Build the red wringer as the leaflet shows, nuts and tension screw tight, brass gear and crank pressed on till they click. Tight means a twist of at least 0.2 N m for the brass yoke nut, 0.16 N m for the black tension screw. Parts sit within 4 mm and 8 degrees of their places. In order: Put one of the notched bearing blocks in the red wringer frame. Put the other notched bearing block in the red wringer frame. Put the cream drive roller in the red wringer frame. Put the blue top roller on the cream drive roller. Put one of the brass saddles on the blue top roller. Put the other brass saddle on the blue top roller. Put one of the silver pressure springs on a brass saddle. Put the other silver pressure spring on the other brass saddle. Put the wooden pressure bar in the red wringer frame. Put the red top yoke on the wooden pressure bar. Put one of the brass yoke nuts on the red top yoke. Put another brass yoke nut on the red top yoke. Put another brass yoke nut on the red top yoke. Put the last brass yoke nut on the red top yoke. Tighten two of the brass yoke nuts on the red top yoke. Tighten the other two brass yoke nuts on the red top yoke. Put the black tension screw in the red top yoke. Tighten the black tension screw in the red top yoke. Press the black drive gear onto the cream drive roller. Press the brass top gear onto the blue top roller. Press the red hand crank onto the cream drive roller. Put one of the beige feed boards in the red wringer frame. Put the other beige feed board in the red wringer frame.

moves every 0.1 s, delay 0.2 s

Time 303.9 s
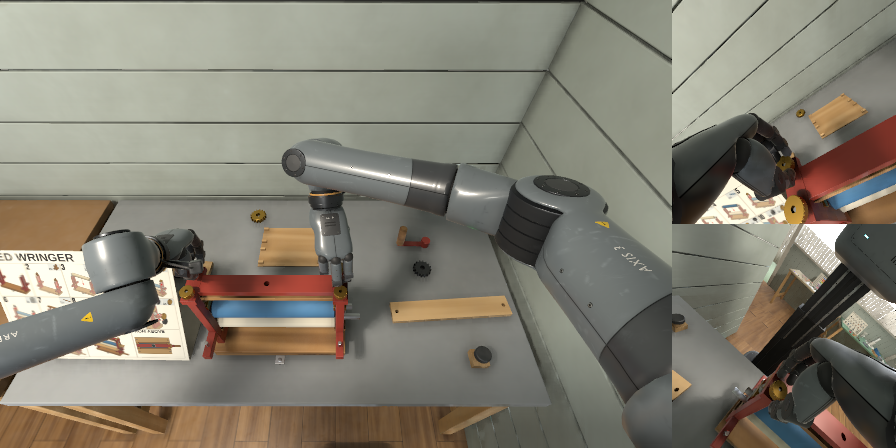C551 R502639337500600498514498401030t517524624i526571625m506570624r487540567e562570310 L429640336500600499511499401017t517467621i525433624m506432624r487459563e375566245 E500550

Rt503523492i499490497m500490496 Lr500500497
Rt503524492i499490498r500500497
R500499498t503523492i499490497m500492497r500500497
Ri499489497r500500497 L501500499500501500500r500499498
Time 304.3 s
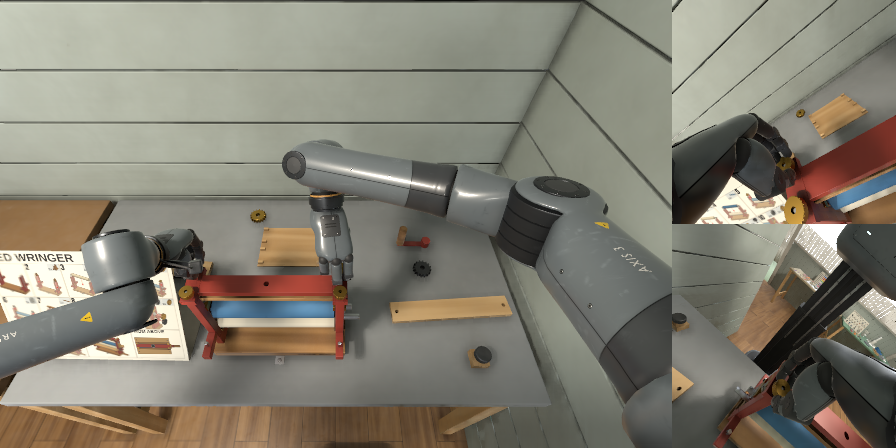C551 R502640337500600499514499401017t516531623i525565624m506563623r487540564e562571309 L429640336500600499511499401017t517467622i525435624m506434624r487459560e375566245 E500550

Rr500500497 L501500498501509500500
R500499498500502500500t504523492r500500497 L500499498501520500500
R500499498500509500500 L500500498500531500500r500499499
R500499498500518500500r500501498 L501500498499540500500
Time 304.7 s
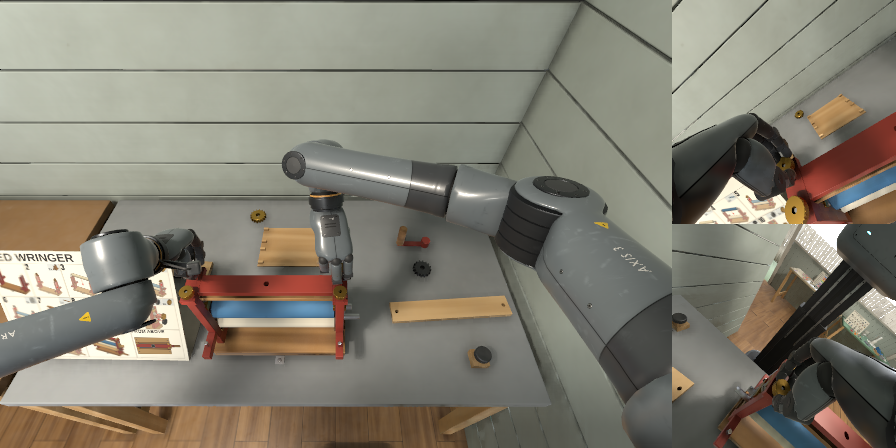C551 R502640338500600500514499401016t516531623i525564624m506562623r487540561e562571310 L429640336500600500506500400016t517467622i525435624m506433624r487459558e374565244 E500550

R501500498500524500500 L501499498500538500500
R501500498500526501500 L500499498501531500500
R500499497500527501500r500501499 L500499499500527500500
R500499497500528500500e525501493 L500499499500526500500
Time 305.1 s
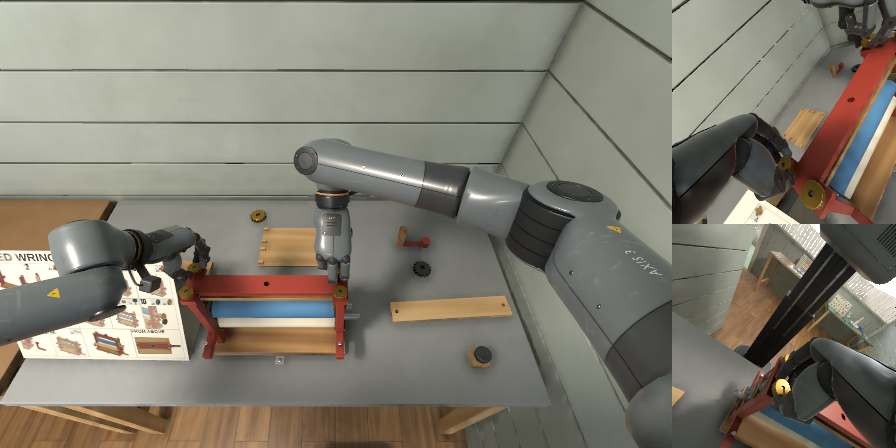C551 R503640338501600500490500400016t516531623i525565624m506562623r487541558e566572308 L429640335500600499454499411016t517467622i525436624m506433624r486458557e374551247 E500550

R500500497500529500500 L499499499500526501500
R500500497500529501500r500501499 L500499499500527501500
R500499497500529501500 L500499499499528500500
R499500497500534500500 L501499499499533500500e504512519
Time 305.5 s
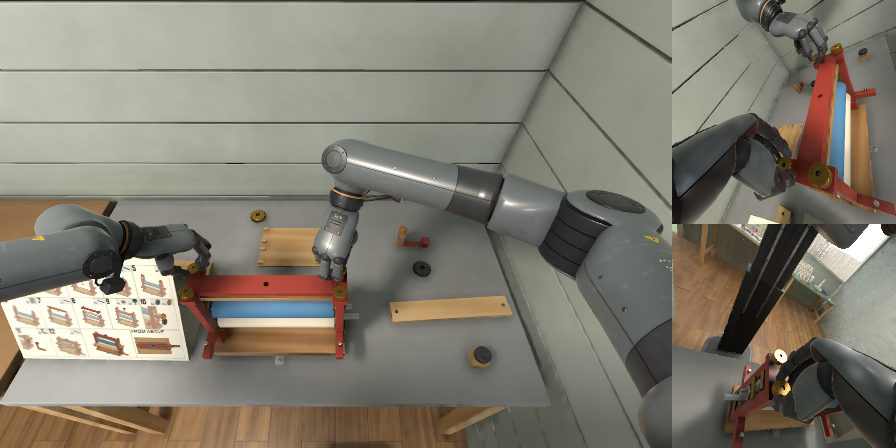C551 R502640337501600500446500416016t516531623i525564624m506562623r487542557e580574304 L428640335499600500420499440016t518468622i525436624m506434624r486458557e375547254 E500550

R499500497500543500500 L501499499500542500500
R499500497500548501500e538497479 L501499499499547500500
R499500498500549501500 L501499498499548500500t501480493i499508498m500510496
R499500497500548501500e527509475 L502500498499547501500e516520532
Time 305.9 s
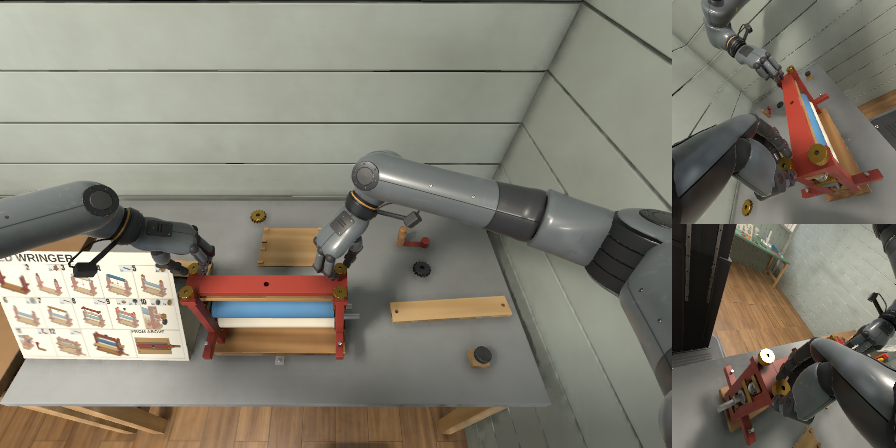C551 R503640337501600500413501451016t516531623i525564624m506562623r486543557e590575299 L428640336500600501401500483016t518468622i525436624m506435624r486458557e376552260 E500550

R499500497501547501500e519524471 L502500498499546501500
R498500498501547501500 L502500498499546501500
R498500498501549501500 L502500498499548501500
R498500498501551501500 L502500498499549501500
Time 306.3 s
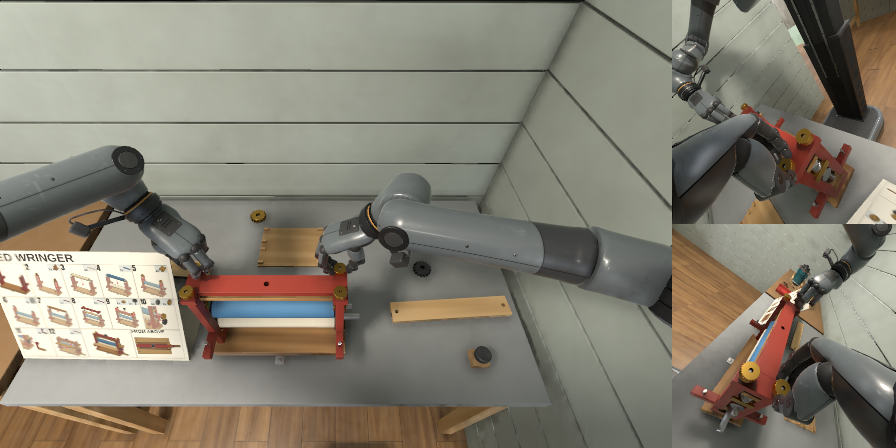C551 R503640337502600499402502521016t516531623i525564624m506562623r486543557e602578289 L427640336500600501414500551016t517469623i525437624m506435624r486458557e383561273 E500550

R498500499501551500500 L502500498499549501500e519503524
R498500500501551500500t506524491 L502500497499546501500
R498500500502551500500 L502500497499537501500t501478492i500506498m500507497
R498500501502551500500 L502500497499526501500
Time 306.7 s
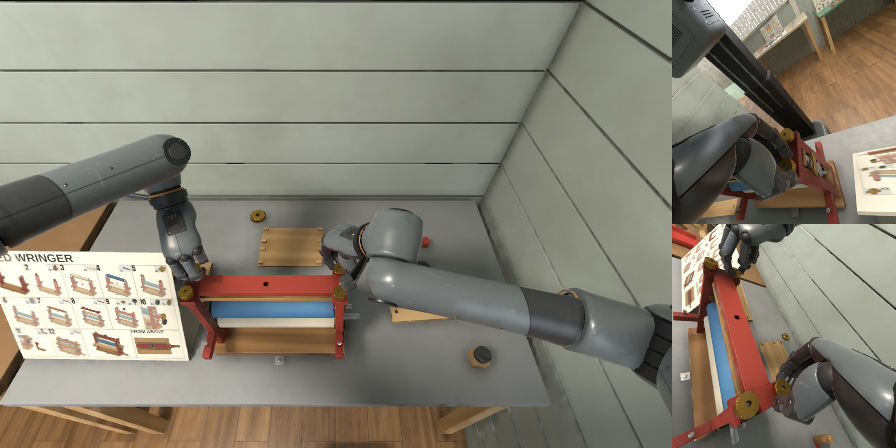C551 R502640337500600498451502587016t515531623i525564624m506562623r486543557e595598277 L427640337501600501478499598016t518470623i525437624m506436624r486458557e392564286 E500550

R498500502501551499500 L501500497499514501500
R499499502501548499500e449519502
R499499502501539499500
R499499502501527499500
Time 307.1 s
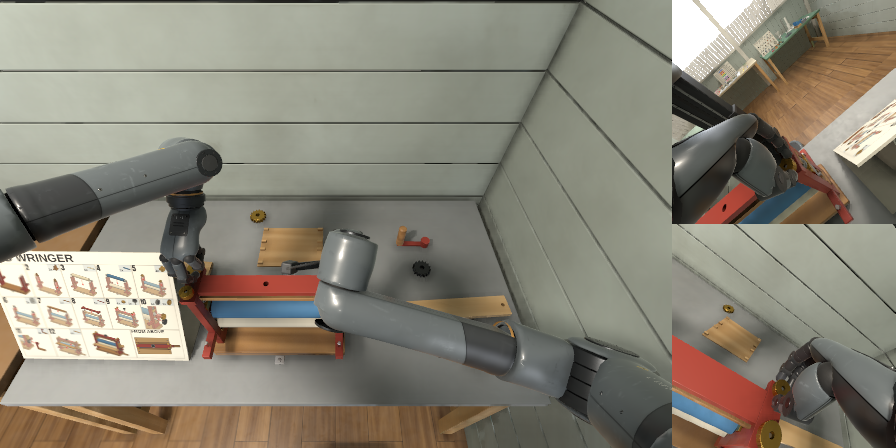C551 R502640337500600499525501597016t516530623i525564624m506562623r486543557e575610276 L427640337501600500510500599016t519470623i525437624m506437624r486458557e394565289 E500550

R500499502501514500500
hold
Lt499477491
hold
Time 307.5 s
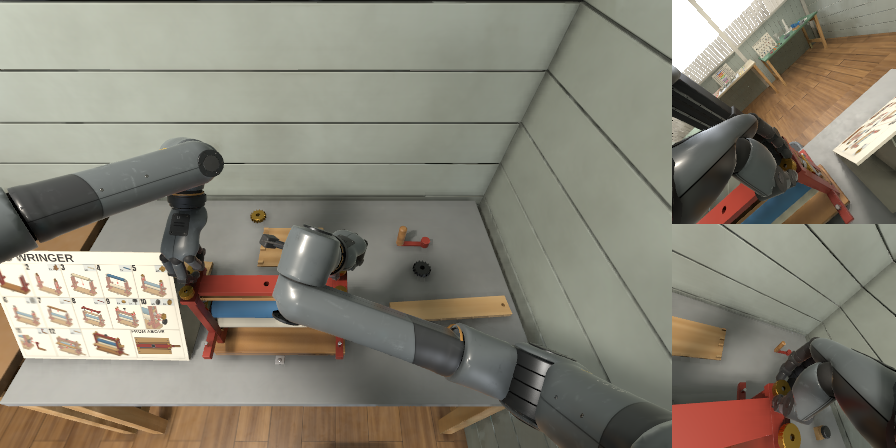C551 R502640337500600499556501583016t516530623i525564624m506562623r486543557e567612276 L428640337501600500510500599016t519470623i525437624m506437624r486458557e394565288 E500550

Rt504516495i499493498m500496499 Lt499485495i500504499m500504498
Rt501504499i500498500m500499500 L501499496t500497500i500501500m500501500
Rt500499500i500501500m500501500 Lt501501500i500499500m500499500
R500499502500500500500t500499500i500502500m500501500 Lt500501500i500498500m500498500
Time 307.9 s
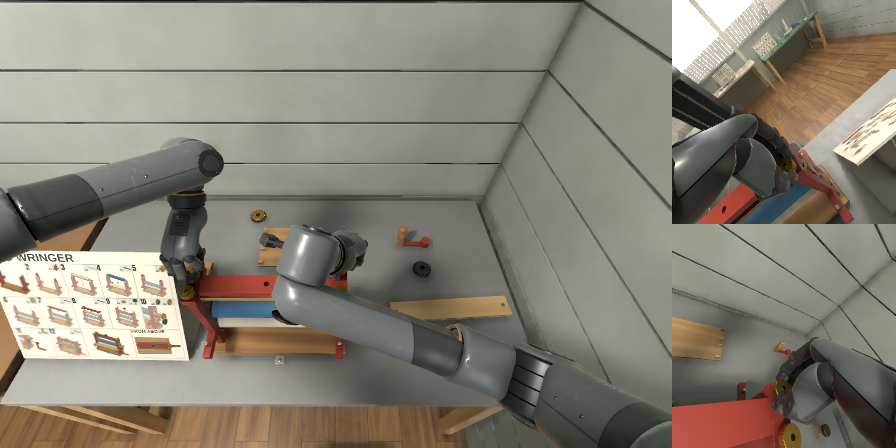C551 R502640337500600499556500583017t516530623i525564624m506562623r486543557e567612276 L428640337501600500510500599017t518470623i525437624m506437624r486458557e394565288 E500550

Rt500499500i500503500m500502500 L500500498t500500499i500497500m500497500
Rt501499500i500503500m500503500 Lt499500499i500497500m500497500
Rt501494499i501507500m500507500r500499502 Lt499504499i501494500m500494500r500501502
Rt502493500i500505501m500507501r500498506 Lt498505500m500494500r500501505
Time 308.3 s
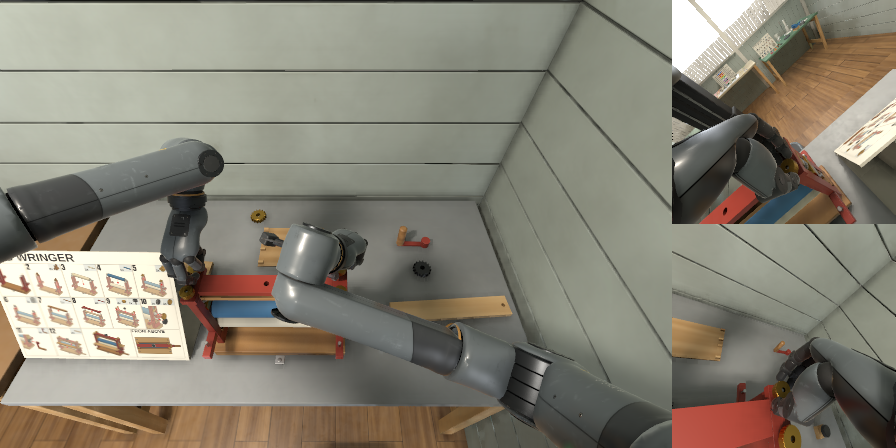C551 R502640338500600499556501583022t515527623i525566624m506564623r486543557e567612276 L428640337501600500511500599024t519474623i525435624m506434624r486458557e394565288 E500550

Rm500506501r500497507 Lt498505501i500495501m500495501r500502507
Rt501498501r500498506 Lt499502501m500495501r500502506
R500499499i500501500r500500505 Lm500495501r500501505
R500497499 L499498500m500495501
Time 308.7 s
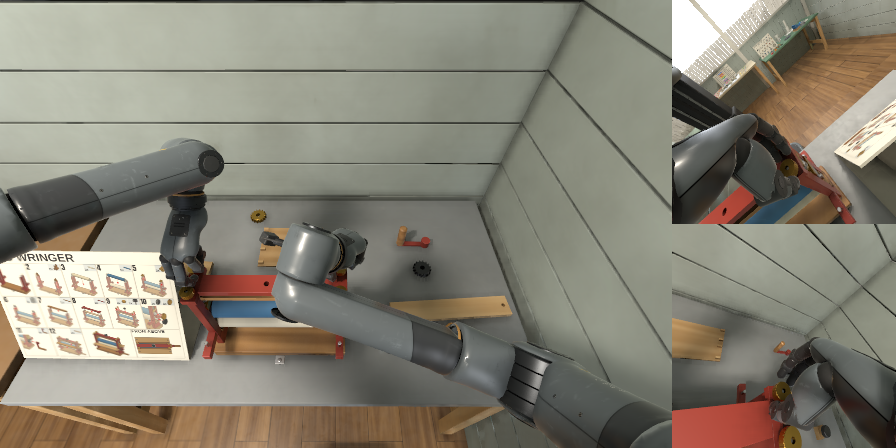C551 R502640338500600499556500583034t517521623i526572625m506571624r487541561e567612276 L428640336500600499510500599033t518479623i526429624m506431624r487459561e394565288 E500550

R500496499500497500500t500501500 L499496500500497500500e498491500
R499497500500487500500r500500501 L499497500500487500500m500497501r500500501e497488500
R500499500500475500500 L500499500500476500500m500501500
R501500499500463500500e542487501 L500499499500464500500m500502500
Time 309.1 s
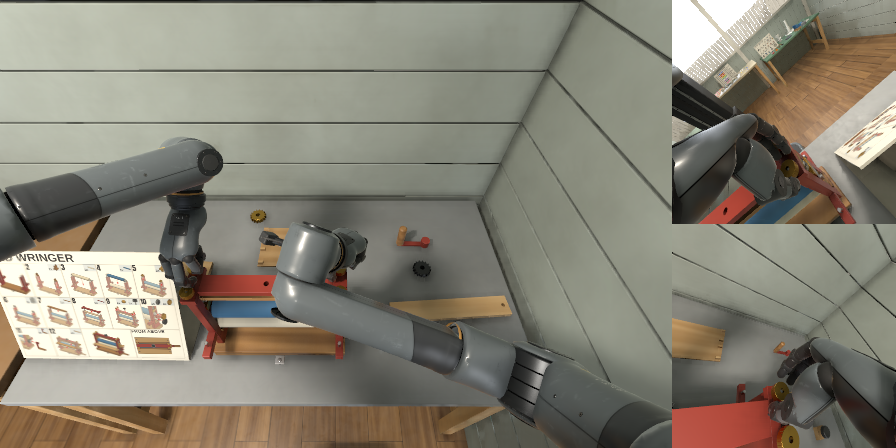C551 R502639338500600500552500586035t517521624i526573625m506572624r487541566e569611276 L427639337500600500506500600036t517479624i526428625m506425625r487460566e394562289 E500550

R501500499500454501500 L500499498501455500500
R500500499499450501500 L500499498500452500500
R500500498499449501500e545471502 L500499498500451499500
R500499498500449501500 L499500499501451499500
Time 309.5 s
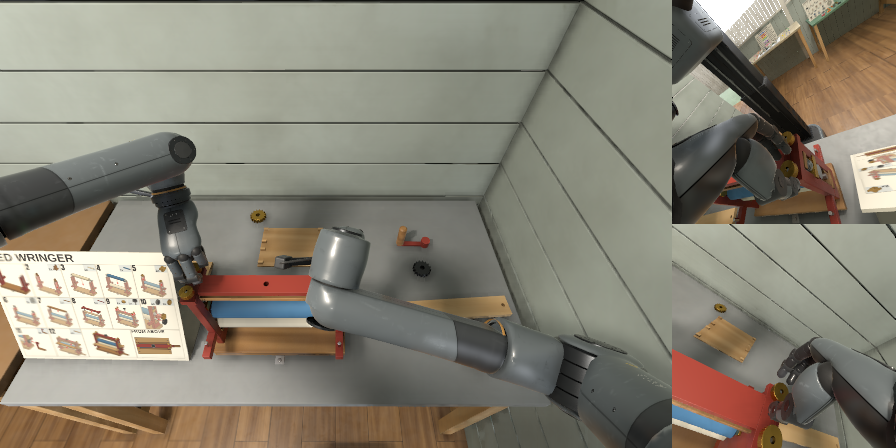C551 R502639338500600500504500600035t517521624i526573625m506572624r487540567e583606277 L427639336499600500458500591036t517479624i526428625m506427625r487460566e389561284 E500550

R500499499500449501500 L500500499501451499500
R500499500499449501500 L501499499500451499500
R501499500499450501500 L501499499500452499500
R501499501499451501500 L500500499501453499500
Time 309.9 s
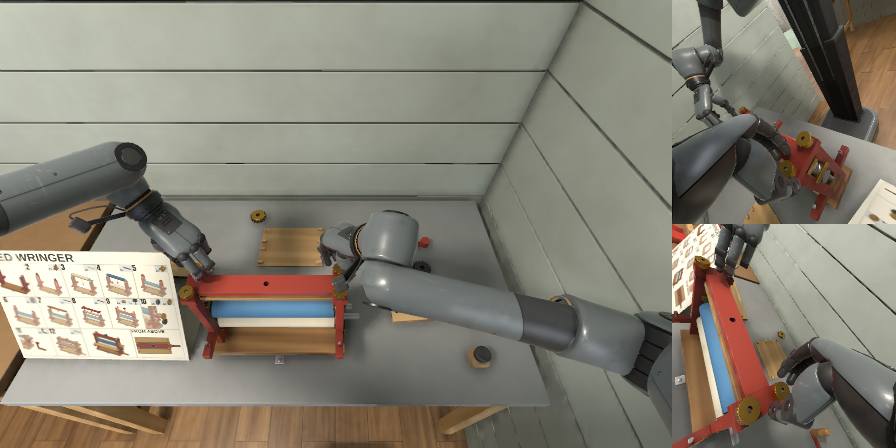C551 R502639337501600500433501574035t517521624i526573625m506572624r487540567e599593280 L427639336499600500408499538035t517479624i526428625m506427625r487460566e381557272 E500550

R501499502499454501500 L500500499501455499500e492474475
R500498501499462501500 L501500499501463499500
R499498500499469501500 L502499500501470499500
R500499500499472501500 L502500499501473500500
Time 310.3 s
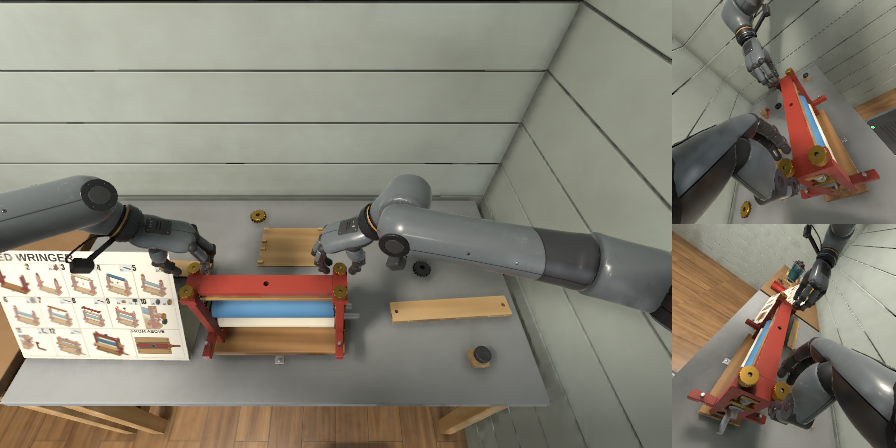C551 R502639337501600500400501509035t517521624i526573625m506572624r487540567e601576291 L428638335499600499405499468035t517479624i526428625m506427625r487460566e376548259 E500550

R500499500499473500500 L502500499501475500500
R499499500499474500500 L503500498501476499500e497505486
R499500500500474500500 L503500498500476499500
R500500500500474500500 L502501498500476500500e496517485
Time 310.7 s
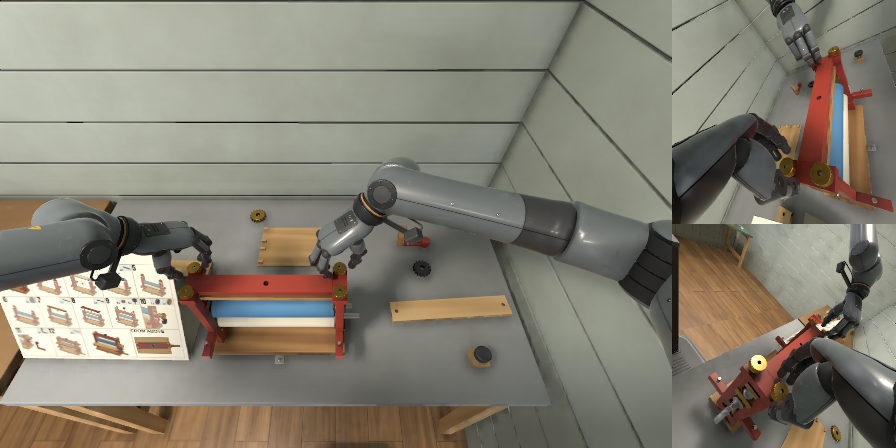C551 R502638337500600500408500460035t517521624i526573625m506572624r487540567e591574298 L428638336499600499431499428035t517479624i526428625m506427625r487460566e374544252 E500550

R500500500500470500500 L502500500501471500500
R500500500500463499500 L502501500501464500500
R500500501500458499500 L501500502501461500500
R500500501500453499500e457492516 L500500502501466500500
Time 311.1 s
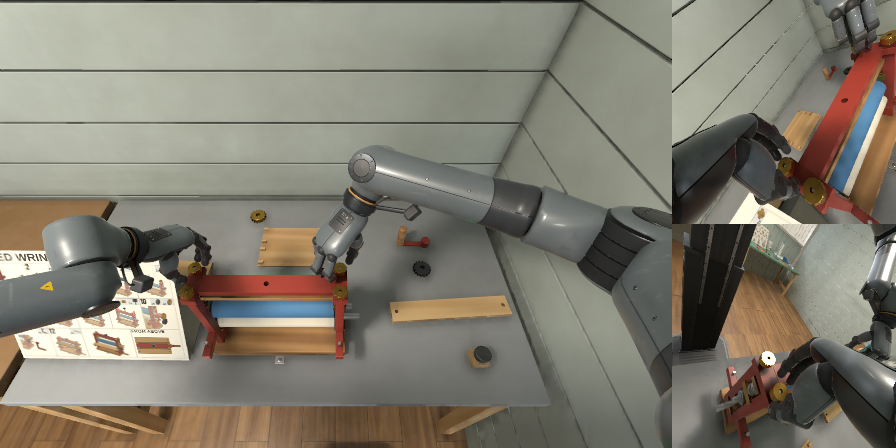C551 R502639337499600500434500424035t517521624i526573625m506572624r487540567e580574304 L429638335500600499467499406035t517479624i526428625m506427625r487460566e373553246 E500550

R499500501500454499500 L501501501500476500500
R499499500500463499500 L501503500500488500500
R500500500500474499500 L501504499t500496500i500505500m500505500
R501503500500487499500 L500503499t500491500i499506500m500510500
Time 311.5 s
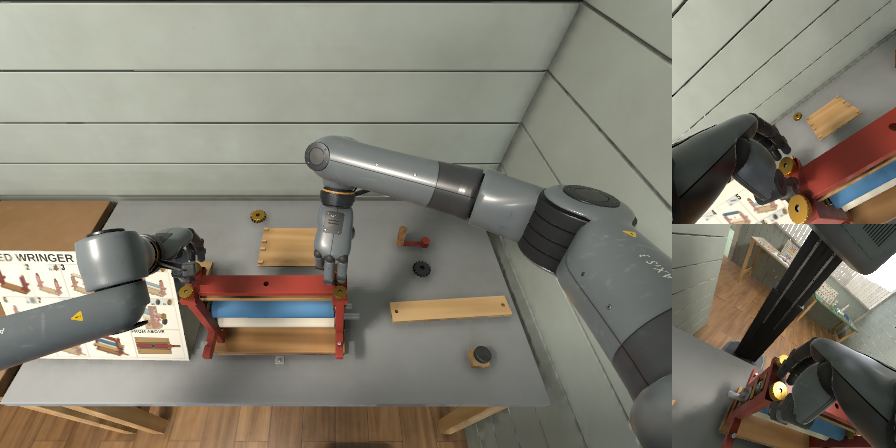C551 R502639337500600499496499400035t517521624i526573625m506572624r487540567e565572309 L429639336500600500511500401035t517479624i526428625m506427625r487460566e374563246 E500550

R501505500 Lt500490500i499506500m500508500
R501504500501500500500 Lt500496500i500502499m500500499
Rm500501501 Lt500496500i500501499
Lt500498499i500505499m500505498
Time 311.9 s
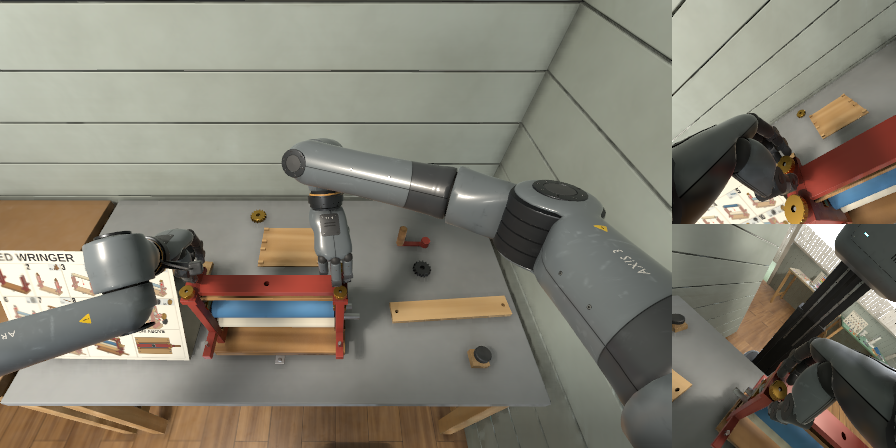C551 R502639338500600499513499401035t517521624i526573625m506572624r487540567e561572310 L429640336500600500512500401022t517471624i525432625m506432626r487460566e375564246 E500550

Rt500504500i500496500m500498501 Lt501489496i499509498m500510497r500499498
Rt500510500i499490500m500492500 Lt502481493i499514497m500515496r500500497
Rt500503500i500499500m500499500 Lt502478492i499515496m500515495
Rt501510498i500495499m500496499r500500498 Lt502479492r500500497
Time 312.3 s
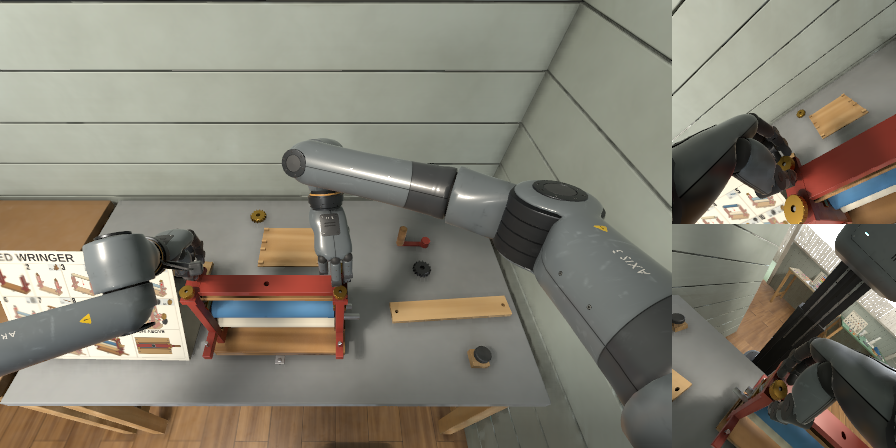C551 R502639338500600499513499401034t517521624i526572625m506572624r487540567e562572309 L429640336500600500511500401019t517468623i525433625m506432625r487460566e375564246 E500550

Rt502518494i499492497m500492497r500500497 Lr500500497
Rt503526491i499486496m500487496
Rr500500497 Lr500500497
Rm500492497r500500497
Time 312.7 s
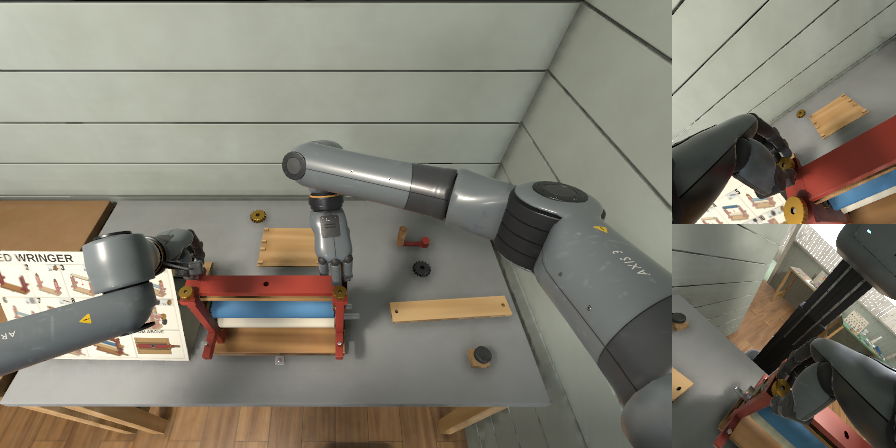C551 R502640337500600500513500401018t517530623i525565624m506564623r487540565e562572309 L429640336500600500511500401016t518467623i525435625m506434625r487460562e374564246 E500550

Ri499488497 L501500498500503500500
Rt503523492r500500497 L500500498500512500500t501481492i499512496r500499498
R500499498500503500500 L500500497499523500500
R500499498500512500500 L500500497499534500500
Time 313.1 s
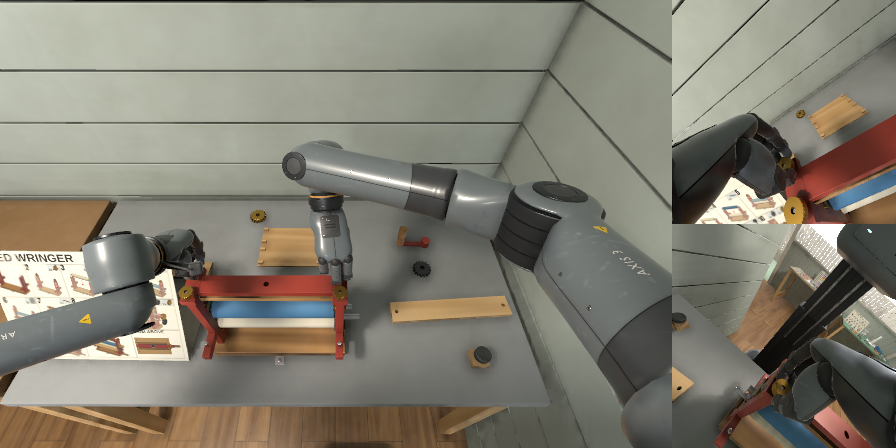C551 R502640337500600500513500401016t516531623i525565624m506562623r487540562e562572309 L429640336500600500510500400016t518467623i525435625m506434625r487460559e374564246 E500550

R500499498500520500500r500501497e514501498 L500500497500540500500r500499499
R501499498500524500500 L499499497500536500500t503480493r500499499
R501500498500526501500 L499499498500529500500
R500500498500526501500 L499499499500526500500
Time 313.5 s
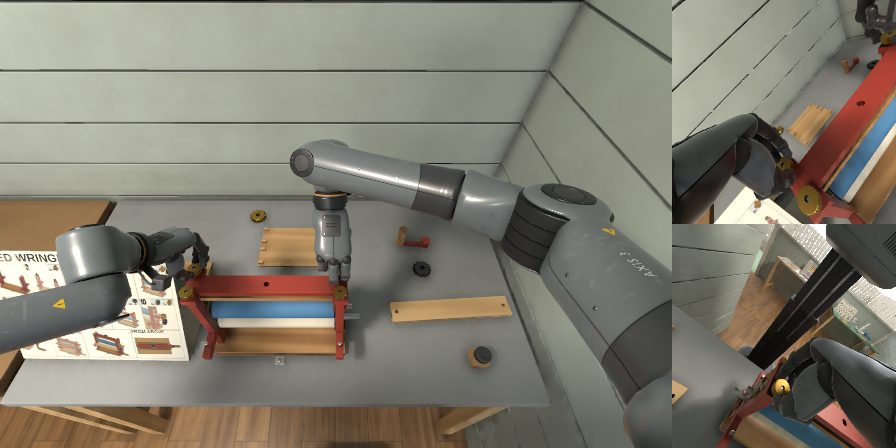C551 R502640337501600500497500400016t516531623i525564624m506562623r487541559e565572308 L429640335499600499464499407015t516467622i525437624m506434625r487459558e373553246 E500550

R500499497500526500500t504523492r500501499 L498499499500525500500
R500499497500527500500e525502492 L498499499500525500500
R500500497500528500500 L498499499500526500500
R499500497500528500500 L499499499500527500500e504504515
